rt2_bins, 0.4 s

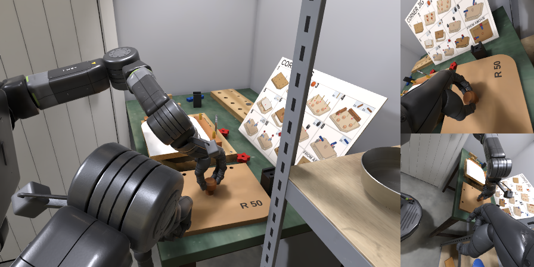R 362 -248 144, 0 0 -100, 34 94 0, 35, tips 15 12 124, 15 81 125, 6 43 75, -10 40 67, -21 39 59. L 534 1 50, 0 0 -100, -89 -46 0, 26, tips 15 -26 124, 23 -67 126, 7 -66 125, -10 -41 57, -21 -41 52. Base. Camera 342 -542 492, 26 84 -47, 96 -29 1

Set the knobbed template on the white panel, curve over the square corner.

0 128 128 128 128 128 128 163 128 128 128 128 128 128 128 128 128 128 128 128 128 128 128 121 124 148 128 128 127 226 128 128 128 128 128 128 128 128 128 128 127 127 128 128 128 128 128 128
